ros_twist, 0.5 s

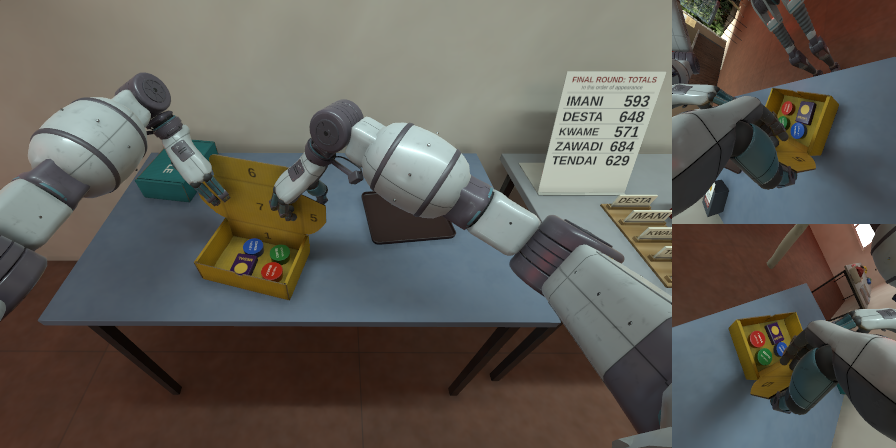R 709 -38 193, 31 -16 -94, -11 97 -20, 53, tips 21 21 153, 30 94 155, 6 95 154. L 821 199 192, 32 -14 -94, 82 54 19, 50, tips 21 -23 153, 30 -94 155, 6 -93 155. Base. Head -10 47. Camera 130 -12 750, 67 -12 -73, -17 -98 0

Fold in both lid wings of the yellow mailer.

right_twist: {linear: {x: -0.024, y: 0.021, z: 0.010}, angular: {x: 0.22, y: -0.10, z: -0.64}}
right_gripper: {position: 0.046}
right_thumb: {thumb_x: 0.000, thumb_y: -0.006, thumb_z: 0.000}
right_index: {index_x: 0.000, index_y: -0.018, index_z: 0.000}
right_middle: {middle_x: 0.000, middle_y: -0.008, middle_z: 0.000}
left_twist: {linear: {x: -0.031, y: 0.006, z: 0.012}, angular: {x: -0.21, y: 0.09, z: 0.66}}
left_gripper: {position: 0.046}
left_thumb: {thumb_x: 0.000, thumb_y: 0.008, thumb_z: 0.000}
left_index: {index_x: 0.000, index_y: 0.019, index_z: 0.000}
left_middle: {middle_x: 0.000, middle_y: -0.005, middle_z: 0.000}
cmd_vel: {linear: {x: 0.000, y: 0.000}, angular: {z: 0.000}}
head: {pan: 0.00, tilt: 0.00}
